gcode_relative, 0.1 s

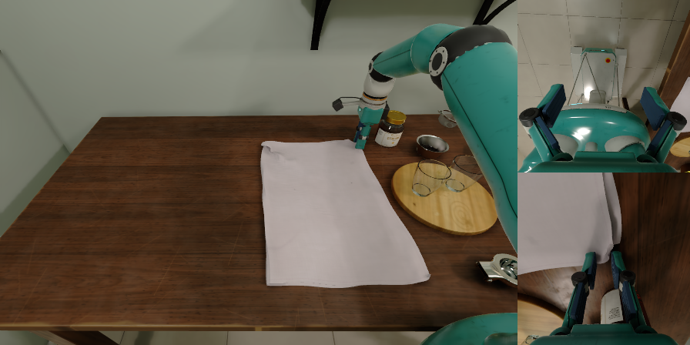R 50 -783 16, 1 0 -100, -12 -99 0, 20. L 437 -35 232, 0 0 -100, 0 -100 0, 96. Camera 357 -134 506, 1 -72 -69, -100 0 -1

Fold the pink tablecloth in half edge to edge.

T1 G91 G1 X-0.1 Y1.7 Z0.0 A0.0 B0.0 C0.0 S10.7
